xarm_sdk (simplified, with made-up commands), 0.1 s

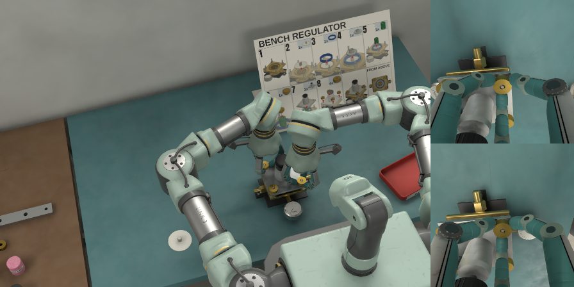R 440 -42 83, 0 0 -100, -82 58 0, 23, tips 0 -19 146, 17 10 146, -17 9 146. L 521 40 84, 0 0 -100, 91 41 0, 22, tips 0 19 145, 16 -10 146, -16 -10 146. Base. Camera -473 340 1523, 61 -10 -79, -26 -96 -7
right.set_servo_cartesian([440.1, -41.9, 83.5, 179.9, 0.1, -125.2])
right.set_gripper_position(136)
right.move_thumb(0.0, -19.0, 145.6)
right.move_index(16.9, 10.1, 145.8)
right.move_middle(-17.0, 9.3, 146.0)
left.set_servo_cartesian([521.4, 39.9, 84.2, 179.9, -0.2, 114.4])
left.set_gripper_position(132)
left.move_thumb(0.0, 19.2, 145.2)
left.move_index(16.1, -10.1, 145.6)
left.move_middle(-16.1, -10.0, 145.8)
base.move(0.0, 0.0, 0.0)

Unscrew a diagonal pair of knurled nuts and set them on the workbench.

right.set_servo_cartesian([439.8, -41.9, 83.2, 179.9, 0.1, -117.7])
right.set_gripper_position(29)
right.move_thumb(0.0, -12.0, 142.6)
right.move_index(5.9, 3.1, 140.8)
right.move_middle(-5.0, 3.3, 140.0)
left.set_servo_cartesian([521.3, 39.7, 83.8, 179.8, 0.2, 122.4])
left.set_gripper_position(27)
left.move_thumb(0.0, 10.2, 141.1)
left.move_index(3.1, -1.1, 138.6)
left.move_middle(-2.1, -1.0, 138.8)
base.move(-0.1, 0.0, 0.0)
